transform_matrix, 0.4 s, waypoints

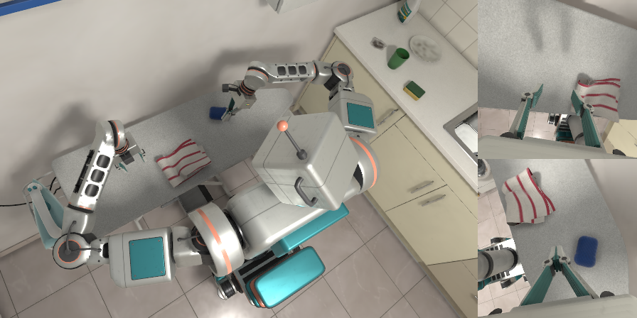R 499 -49 1000, 2 36 -93, 99 -12 -3, 0. L 470 367 1001, 1 -14 -99, 6 -99 14, 69. Camera -42 426 2141, 28 -34 -90, -50 -85 17
right matrix: 0.122 0.992 0.017 0.499 0.924 -0.120 0.363 -0.049 0.362 -0.029 -0.932 1.000; gripper: 0.000
left matrix: 0.998 0.055 0.006 0.470 0.055 -0.989 -0.137 0.367 -0.002 0.137 -0.991 1.001; gripper: 0.069

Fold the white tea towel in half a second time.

right matrix: 0.002 1.000 -0.007 0.469 0.854 0.002 0.521 0.044 0.521 -0.007 -0.854 0.946
left matrix: 0.998 0.055 0.006 0.470 0.056 -0.989 -0.138 0.368 -0.002 0.138 -0.990 1.001
